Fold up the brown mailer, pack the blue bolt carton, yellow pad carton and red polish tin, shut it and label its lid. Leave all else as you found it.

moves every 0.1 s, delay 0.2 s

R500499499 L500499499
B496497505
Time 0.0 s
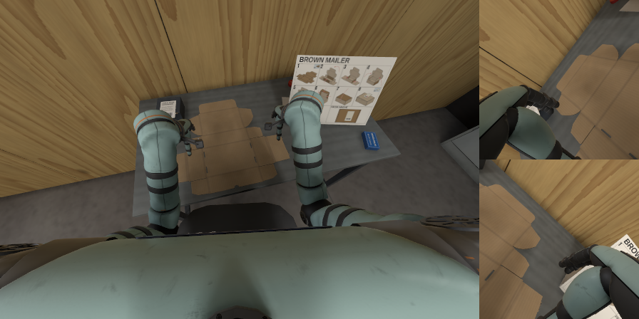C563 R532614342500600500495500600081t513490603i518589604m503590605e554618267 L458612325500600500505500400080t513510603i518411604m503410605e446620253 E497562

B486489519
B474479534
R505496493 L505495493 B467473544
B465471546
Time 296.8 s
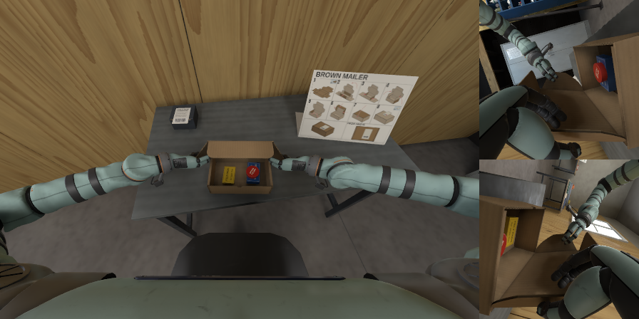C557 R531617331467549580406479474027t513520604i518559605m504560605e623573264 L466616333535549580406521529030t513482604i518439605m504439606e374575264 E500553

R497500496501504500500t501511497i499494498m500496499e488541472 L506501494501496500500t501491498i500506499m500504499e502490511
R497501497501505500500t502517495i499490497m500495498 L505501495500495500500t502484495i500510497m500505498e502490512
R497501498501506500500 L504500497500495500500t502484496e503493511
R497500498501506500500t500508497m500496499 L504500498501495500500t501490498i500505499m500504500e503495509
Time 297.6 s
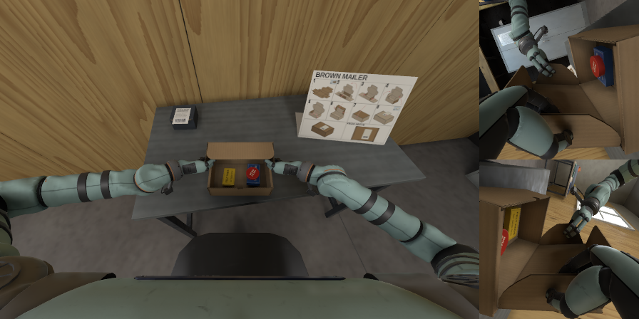C557 R528619330478548585403479486002t514535601i517547603m504551603e611602245 L470618331524548585403520516003t514466601i517453603m504448604e376570273 E500553

R494500497502506499500m500497500 L506500498501494501500t501491497i500505498m500504499e506504508
R494499498501505499500t501510496i500493497m500497499 L506499498501495501500i500506498e506504506
R496499499i500492497m500496499 Lt501491497m500503500e504503504
R499499499501501500500t501511496 L502499499t501490496i500507498
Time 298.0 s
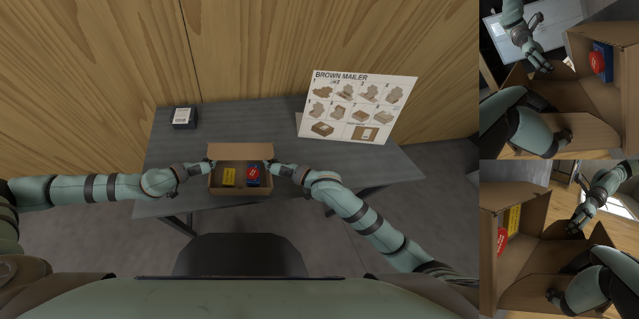C557 R526619330486546587402481494000t514536602i517547604m504548604e602610240 L473619331516547587402519508000t514465601i517454603m504452603e379572276 E500553

Rm500498500
Ri499492497 Lt500489496i499508497
R499499499501500500500t501512495i499491497m500497499 L500500498502500500500m500503499
R500506494507500500500 L500506493508499500500
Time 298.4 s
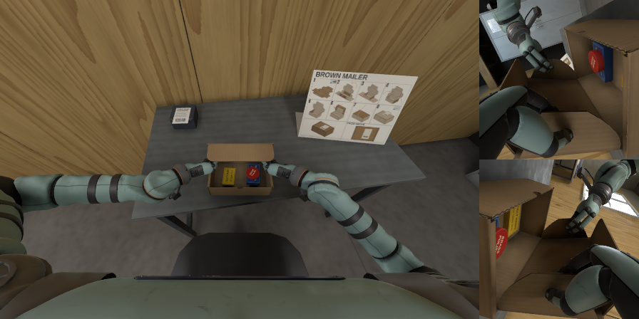C557 R525619330487546588402481496000t514536602i518546604m504547604e601611239 L473619331515546587402519506000t514465602i518454604m504453604e379572276 E500553

R501512488514499499500 L500512488514498501500t501488495i500508497
R502515486517499500500 L498514487517499500500
R503516489517499501500 L498515489517500499500e504527479
R503517491517501502500t501511496 L498517491517499498500i499508497m500504499e508525483
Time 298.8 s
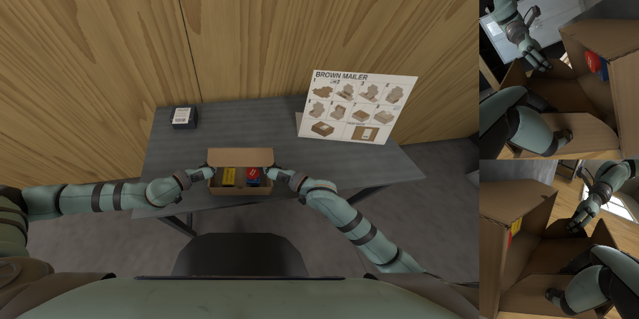C557 R526622327487533593402482493000t514536602i517546604m503547604e603610233 L473622327513533593402517507000t513465602i518454604m504453604e380582269 E500553

R502516493516502504500t502513495i500491496 L499516492516498497500e510525485
R501509496510501503500 L499509495510499498500
R500502498t503514494m500496499 L500503498
Lt502492498i500505499m500503499
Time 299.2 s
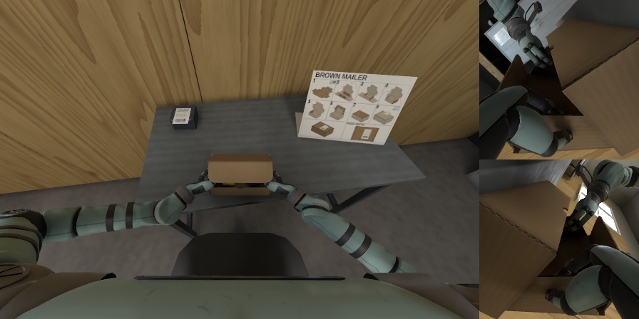C556 R527629324487510599402481489000t513535603i517545604m503548604e603610231 L472628325512510599402519510000t513465602i518455604m504453605e383591264 E500553

L500499499
Lt502493498i500504499
Lt500497499i499501499m500501500
Lt500500499i500499499m500499500
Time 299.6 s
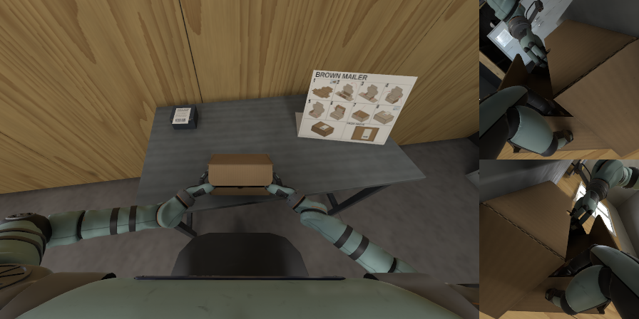C557 R527629324487508599403481489000t513535603i517545604m503548605e603610231 L472629324512509599402519511000t513466603i518455605m503453605e383592263 E500553

Lt500501499i500498499
Lt500501499i500498500m500498500
Lt500501500i500497501m500497500
Lt501505500i500494501m500493500
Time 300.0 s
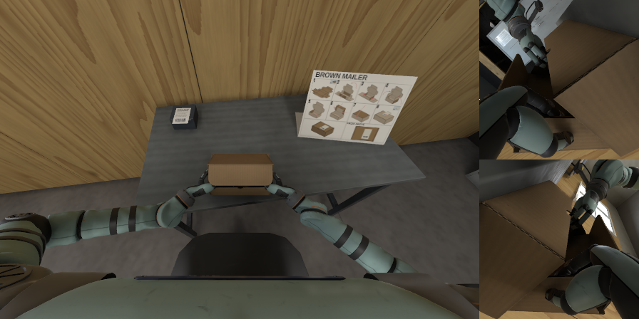C557 R527629324487508599403480489000t513535603i517545604m503548605e603610231 L472629324512509599402519510002t512468603i518454604m503452605e383592263 E500553

Lt501513501i500489501m500489500
Lt501513501i500489500
Lt500509501i500492500
hold
